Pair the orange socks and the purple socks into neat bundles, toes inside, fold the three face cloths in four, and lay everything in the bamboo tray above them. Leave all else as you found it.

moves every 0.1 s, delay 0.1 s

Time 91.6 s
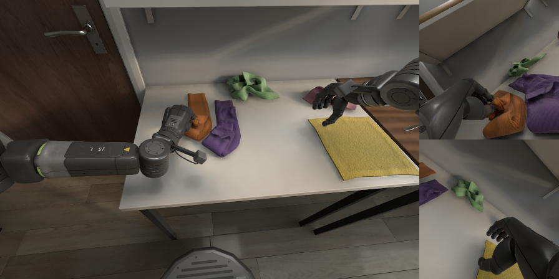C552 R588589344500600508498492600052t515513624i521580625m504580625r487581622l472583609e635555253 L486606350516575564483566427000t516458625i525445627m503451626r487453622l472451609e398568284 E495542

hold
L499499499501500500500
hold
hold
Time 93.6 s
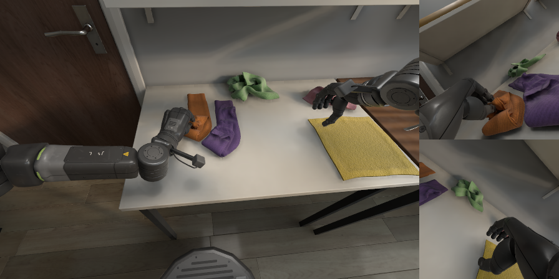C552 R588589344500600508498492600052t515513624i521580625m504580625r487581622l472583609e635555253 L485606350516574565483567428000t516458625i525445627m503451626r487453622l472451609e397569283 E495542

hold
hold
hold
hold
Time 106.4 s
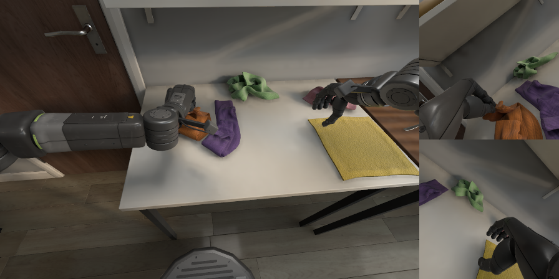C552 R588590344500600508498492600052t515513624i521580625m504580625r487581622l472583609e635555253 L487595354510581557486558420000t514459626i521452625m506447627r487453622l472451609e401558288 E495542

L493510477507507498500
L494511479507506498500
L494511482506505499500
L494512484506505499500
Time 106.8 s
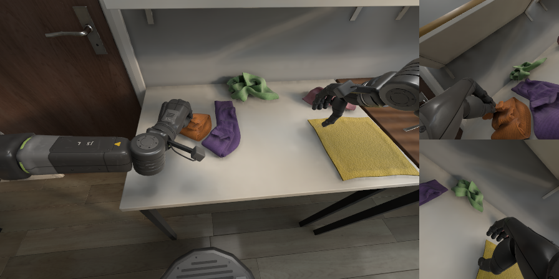C552 R588590345500600508498492600052t515513624i521580625m504580625r487581622l472583609e635555253 L485599346517575564481566427000t514459626i521452625m506447627r487453622l472451609e395565283 E495542

L495512486506504499500
L495512488505503498500
L496510489504503498500
L496506493
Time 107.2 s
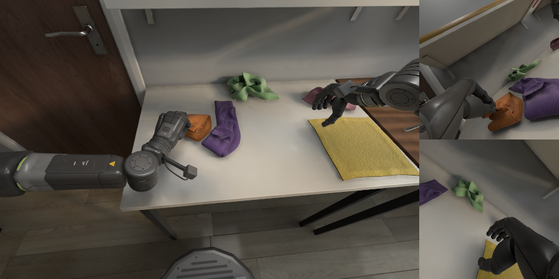C552 R588590345500600508498492600052t515513624i521580625m504580625r487581622l472583609e635555253 L483604342521570568479571433000t514459626i521452625m506447627r487453622l472451609e391570278 E495542

hold
hold
hold
hold
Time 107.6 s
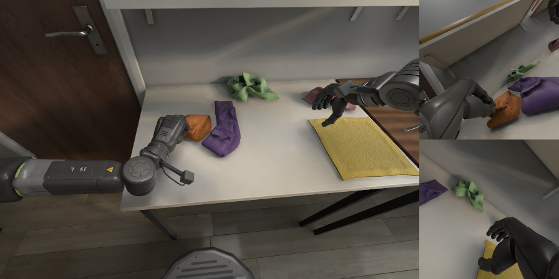C552 R588590345500600508498492600052t515513624i521580625m504580625r487581622l472583609e635555253 L483604341522570568479572434000t514459626i521452625m506447627r487453622l472451609e391571278 E495542

hold
L499499500
hold
hold
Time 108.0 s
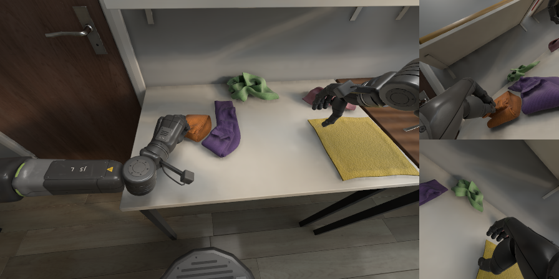C552 R588590345500600508498492600052t515513624i521580625m504580625r487581622l472583609e635555253 L483604342522570568479572434000t514459626i521452625m506447627r487453622l472451609e391571278 E495542

hold
hold
L499501498501500500500e500500501
L499503497502500499500e500502500
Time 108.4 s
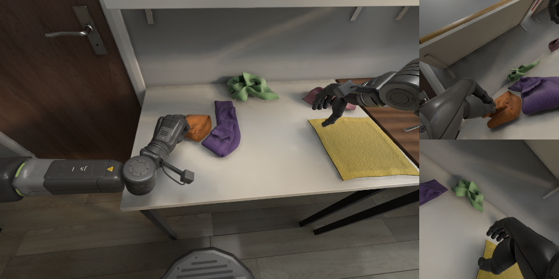C552 R588590345500600508498492600052t515513624i521580625m504580625r487581622l472583609e635555253 L483605341522570568479572434000t514459626i521452625m506447627r487453622l472451609e391571278 E495542

L499504496503500499500
L498504496503500499500
L499503497
hold
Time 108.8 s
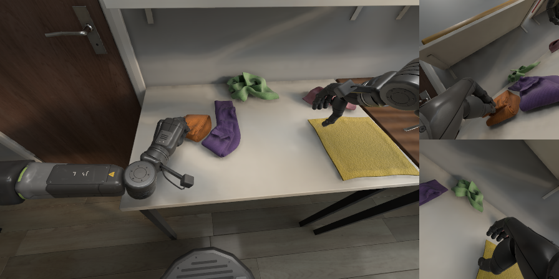C552 R588590345500600508498492600052t515513624i521580625m504580625r487581622l472583609e635555253 L483606340523567571480574436000t514459626i521452625m506447627r487453622l472451609e391573277 E495542

hold
L499499499
hold
L498498497t504468486i498513494m499511494r500499500l500498500
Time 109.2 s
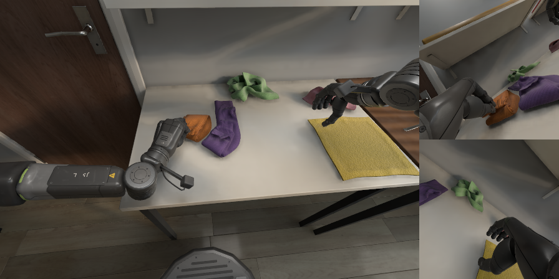C552 R588590345500600508498492600052t515513624i521580625m504580625r487581622l472583609e635555253 L483606340523567571480574436000t514459626i521452625m506447627r487453622l472451609e391573277 E495542

L498498495t502484494i500501499m499503497r500493500l499494501
L497498493t500507499i499490500m498492499r500487500l499488501
L497498492t500512500i497485501m499490499l500485500
L497498492t501514499i498488500m500491498r501493499l501488500
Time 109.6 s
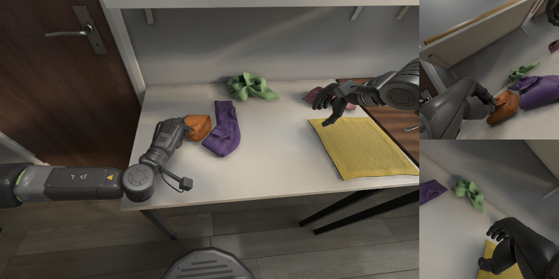C552 R588590344500600508498492600052t515513624i521580625m504580625r487581622l472583609e635555253 L482606338523567571480574436004t515461625i522445625m504440626r487442622l471440610e390573276 E495542

L497498491m500496499r500494500l501494499
L497499492
L497499492t500501500m500501500
L497500492r500499500
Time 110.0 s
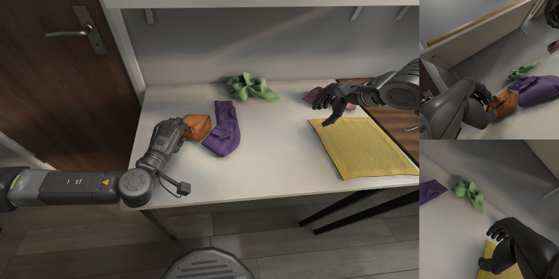C552 R588590345500600508498492600052t515513624i521580625m504580625r487581622l472583609e635555253 L481606336523567571480574436018t515470624i521437625m504436625r487437622l472434609e388573274 E495542

L496500491
L497500491
L497500491e498499498
L498500494
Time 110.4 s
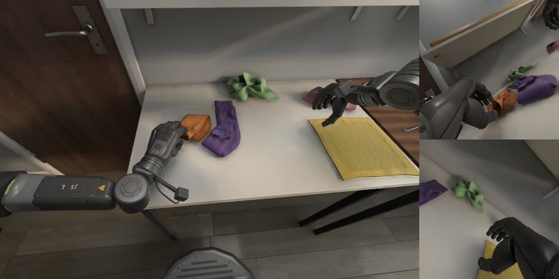C552 R588590345500600508498492600052t515513624i521580625m504580625r487581622l472583609e635555253 L480606332523567571480574436018t515470624i521437625m504437625r488436622l472434609e387574273 E495542

L498499497
hold
hold
hold
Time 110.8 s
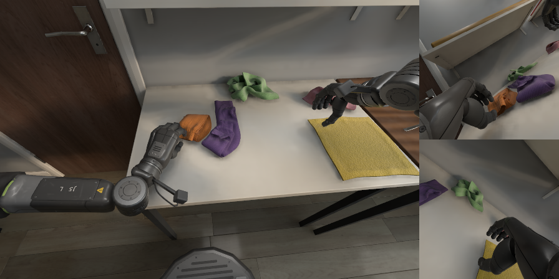C552 R588590345500600508498492600052t515513624i521580625m504580625r487581622l472583609e635555253 L480606332523567571480574436018t515470624i521437625m504437625r488436622l472434609e387574273 E495542

hold
hold
L501488500498499501500t500504500i500496500m500496500r500496500l500496500
L503477501496498502500
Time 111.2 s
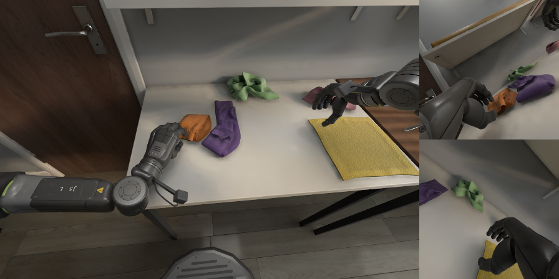C552 R588590345500600508498492600052t515513624i521580625m504580625r487581622l472583609e635555253 L480605332522568570480574435019t515470624i521436625m504436625r488436622l472433609e387573273 E495542

L506472502494498502500
L508476504492497502500e510477517
L512482507491497503500
L515490511490496503500
